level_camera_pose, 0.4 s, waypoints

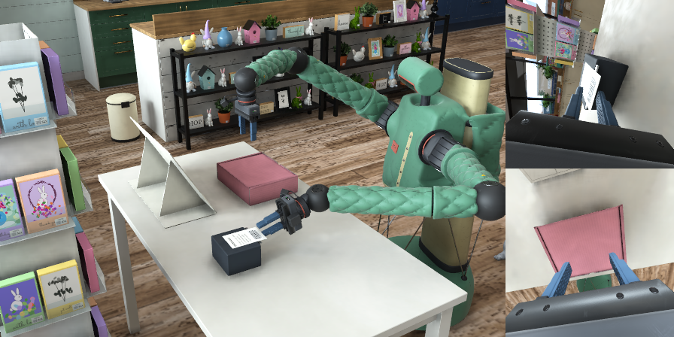R -36 744 1897, 0 100 0, -49 0 87, 70. L 8 869 1425, -86 26 -43, 23 97 12, 26. Base. Camera 954, -1 42 91, 100 2 0
R491686724500600500451500587070 L502717606414526457523597512026 B500500500

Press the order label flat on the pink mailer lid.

R491686724500600500451500587034 L501717606414526457523597512000
